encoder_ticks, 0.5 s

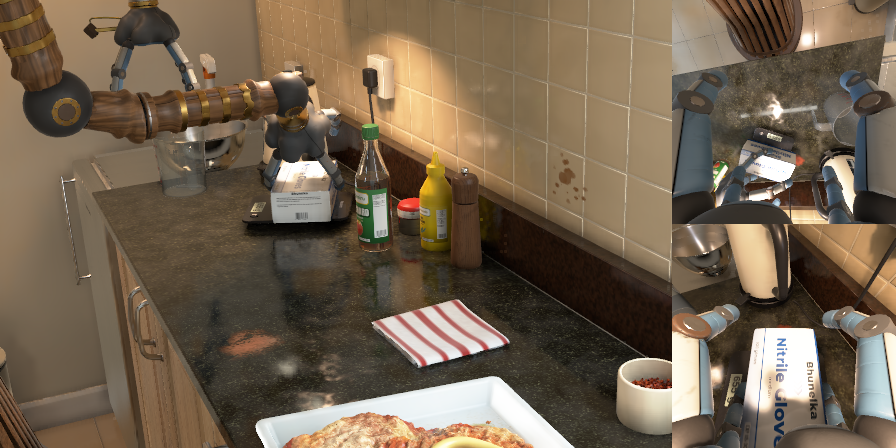R joints -40 10 33 80 41 -64 66, 688 68 116, 34 69 -64, 44 -71 -55, 168, tips 0 -93 180, 83 0 179, 4 94 181, -93 -4 182. L joints 68 61 -118 135 53 -88 19, 409 173 263, -2 -9 -100, -58 81 -6, 195, tips 0 110 179, 110 0 179, 0 -110 179, -110 0 179. Torso joints 716. Camera 44 -1793 674, 33 88 -34, 93 -37 -6
1598,2163,2420,2958,2509,1322,2804,168,0,-93,180,83,0,179,4,94,181,-93,-4,182,2818,2746,709,3581,2654,1043,2264,195,0,110,179,110,0,179,0,-110,179,-110,0,179,716

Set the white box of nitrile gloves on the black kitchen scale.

1597,2163,2420,2955,2511,1328,2801,195,0,-98,179,95,0,178,1,122,171,-120,-1,172,2818,2746,709,3581,2654,1042,2264,195,0,110,179,110,0,179,0,-110,179,-110,0,179,716
